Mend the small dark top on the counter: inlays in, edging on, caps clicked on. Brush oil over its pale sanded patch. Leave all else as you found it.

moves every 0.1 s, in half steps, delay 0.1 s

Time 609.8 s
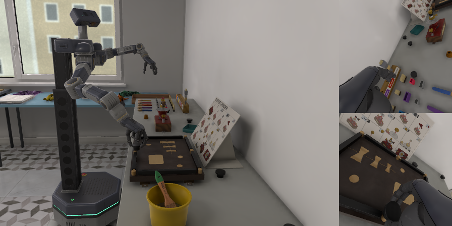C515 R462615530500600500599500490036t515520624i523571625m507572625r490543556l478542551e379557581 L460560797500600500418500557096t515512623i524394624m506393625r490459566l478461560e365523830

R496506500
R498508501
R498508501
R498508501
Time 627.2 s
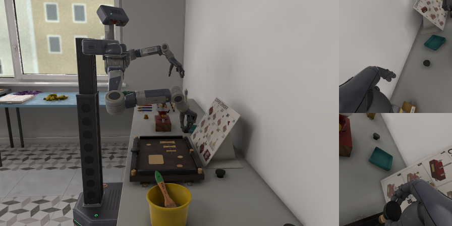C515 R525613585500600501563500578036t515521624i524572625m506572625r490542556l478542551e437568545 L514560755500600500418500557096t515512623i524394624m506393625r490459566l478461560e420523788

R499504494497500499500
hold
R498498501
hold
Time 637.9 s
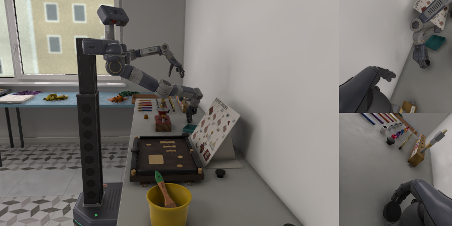C515 R541631694500600500488500599042t515517624i524574625m506574625r490540566l479540560e492563618 L514561755500600500418500557096t515512623i524394624m506393625r490459566l478461560e420523788

Rt500499500i500496500m500495500
Rt500505499i500499500m500498499
Rt501518497i499495499m500494498r500500497l500500498
Rt502529493i499490498m499490496
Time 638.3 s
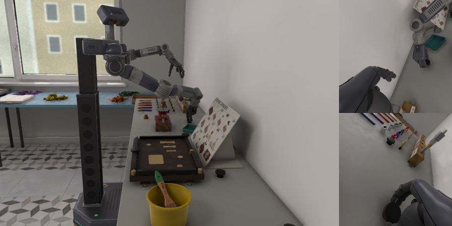C515 R541631694500600500488500599040t515516625i524571625m506572626r490540566l479540560e492563618 L514561755500600500418500557096t515512623i524394624m506393625r490459566l478461560e420523788

Rt502529492i498488497m499487495r500500497l501500497
Rt502529492i498485497m499484495r500500497
Rt502528492i498485496m500484495r500500497l501500498
Rr500500497l500500498
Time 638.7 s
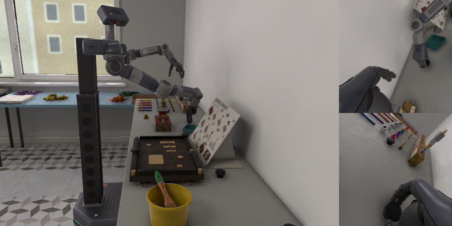C515 R541631694500600500488500599036t515520624i523571625m505572625r490540562l479540556e492563618 L514561755500600500418500557096t515512623i524394624m506393625r490459566l478461560e420523788

Rr500500497l500500498
hold
Rr500501497l500501498
hold
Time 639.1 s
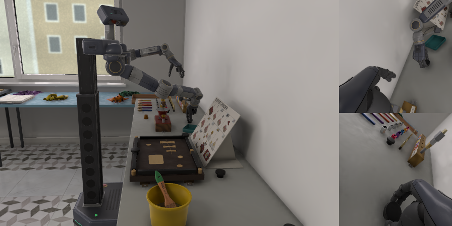C515 R541631694500600500488500599036t515520624i524571625m506572625r490540559l479540554e492563618 L514561755500600500418500557096t515512623i524394624m506393625r490459566l478461560e420523788

hold
Rr499501499l500501498
hold
hold
Rr500502499
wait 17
Rt501529491
hold
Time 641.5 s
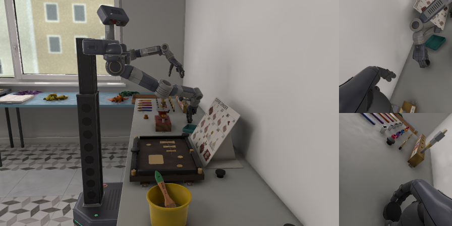C515 R541631694500600500488500599036t515520624i524571625m506572625r490543556l478542551e492563618 L514561755500600500418500557096t515512623i524394624m506393625r490459566l478461560e420523788

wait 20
Rt503529492
hold
hold
hold
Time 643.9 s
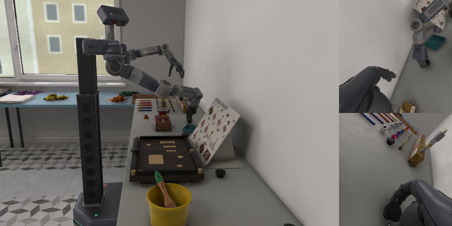C515 R541631694500600500488500599036t515520624i524571625m506572625r490543556l478542551e492563618 L514561755500600500418500557096t515512623i524394624m506393625r490459566l478461560e420523788

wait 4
R494480497
R486458496
R465434495e511484447
R439420492e511480431
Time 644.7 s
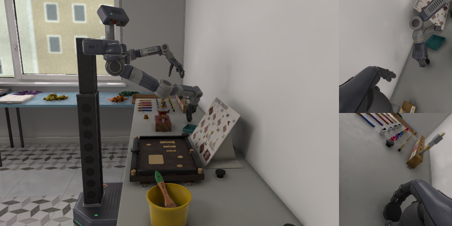C515 R539625694500600500488500599036t515520624i524571625m506572625r490543556l478542551e493562611 L514561755500600499418500557096t515512623i524394624m506393625r490459566l478461560e420523788

R426420488e506482431
R427426490e503482445
R440446493e502486464
R460464496
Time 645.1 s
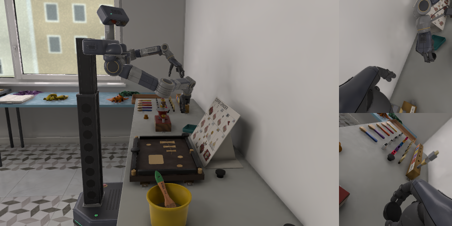C515 R526611693500600500488500599036t515520624i524571625m506572625r490543556l478542551e494559600 L514560755500600500418500557096t515512623i524394624m506393625r490459566l478461560e420523788

R480482498
hold
hold
hold
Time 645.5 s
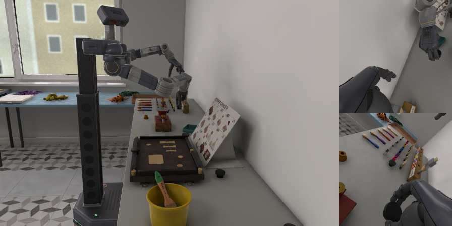C515 R521606692500600499488501599036t515520624i524571625m506572625r490543556l478542551e494557597 L514561755500600499418500557096t515512623i524394624m506393625r490459566l478461560e420524788

hold
B499495500
B498486500
B497474500
B495463500
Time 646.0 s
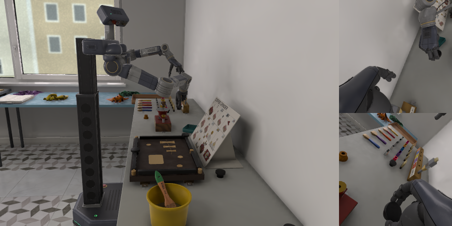C515 R520606691500600499488501599036t515520624i524571625m506572625r490543556l478542551e494557595 L514561754500600499418501557096t515512623i524394624m506393625r490459566l478461560e419523785

B493453500
R498498492 B492445501
B492440501
B491437501
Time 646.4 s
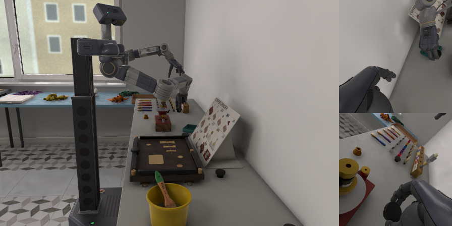C515 R520606670500600500488500599036t515520624i524571625m506572625r490543556l478542551e493557574 L513560733500600500418500558096t515512623i524394624m506393625r490459566l478461560e419523766

B491436500
B491438500
B492442500
B493447500
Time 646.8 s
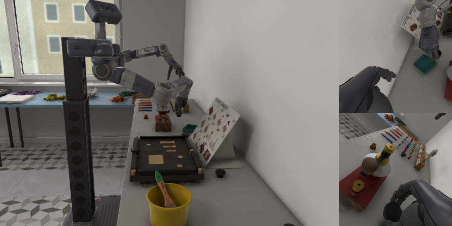C515 R518606642500600500487500599036t515520624i524571625m506572625r490543556l478542551e492557547 L512560705500600500418500557096t515512623i524394624m506393625r490459566l478461560e417523738

B494455500
Rt504529492 B495465501
B496475501
B498487500
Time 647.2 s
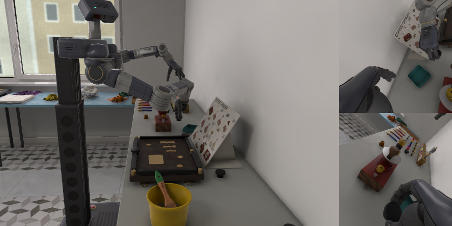C515 R517606621500600500487500599036t515520624i524571625m506572625r490543556l478542551e492557527 L511560684500600500418500557096t515512623i524394624m506393625r490459566l478461560e416524717

hold
hold
hold
hold
